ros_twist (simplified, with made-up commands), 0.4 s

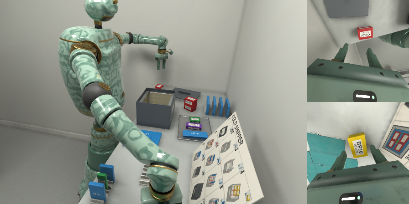R 404 -663 931, -1 0 -100, 96 26 -1, 72. L 356 480 1090, -1 -1 -100, -63 -78 1, 56. Base. Camera 402 -1016 1498, -6 90 -44, 100 8 2

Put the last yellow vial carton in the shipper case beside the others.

right_twist: {linear: {x: 0.003, y: 0.000, z: -0.026}, angular: {x: 0.01, y: -0.03, z: -0.02}}
right_gripper: {position: 0.072}
left_twist: {linear: {x: 0.000, y: 0.000, z: 0.000}, angular: {x: 0.00, y: 0.00, z: 0.00}}
left_gripper: {position: 0.056}
cmd_vel: {linear: {x: 0.000, y: 0.000}, angular: {z: 0.000}}
